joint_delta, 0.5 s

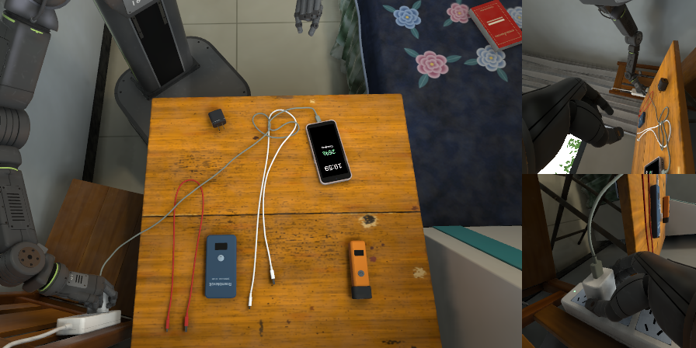R joints 31 56 -18 59 86 -58 -101, 567 -537 636, 42 -35 -84, 45 88 -13, 35, tips 25 17 104, 21 66 105, 4 63 105, -8 36 47, -19 36 43. L joints -13 44 19 122 124 -68 -100, 386 217 793, 55 -62 -56, 28 77 -58, 12, tips 13 -22 104, 13 -57 105, 5 -36 62, -8 -34 55, -18 -33 50. Torso joints 505. Base. Camera 813 -263 1551, -26 21 -94, 63 78 0

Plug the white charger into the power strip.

R501500500499499500499503t500498500i500502500m500502500r500500500l500500500 L500500500500500500500501t500500500i500500500m500499499r499500499l500500500 B500500500
